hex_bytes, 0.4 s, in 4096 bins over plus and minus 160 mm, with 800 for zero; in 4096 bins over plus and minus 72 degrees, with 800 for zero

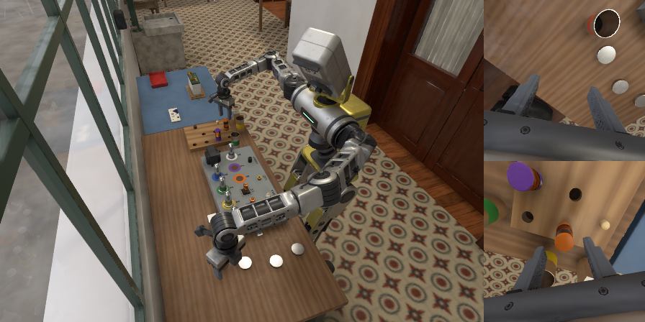R -107 900 1323, 0 100 0, -75 0 66, 52. L -57 827 415, 0 100 0, 66 0 75, 68. Base. Camera 1020, -1 69 73, 100 2 0

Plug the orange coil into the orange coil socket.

7F77FD9F180080080086C800800800800800800616800800800
